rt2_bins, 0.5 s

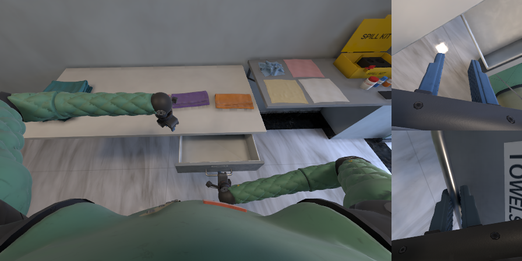R 393 -150 686, 71 2 -70, 70 2 71, 12. L 559 135 971, 17 0 -99, -64 -76 -11, 34. Base. Head 0 56. Camera 132 -1 1579, 55 0 -83, 0 -100 0

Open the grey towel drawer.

0 118 128 128 128 128 128 255 128 128 128 128 128 128 176 128 128 128 128 128
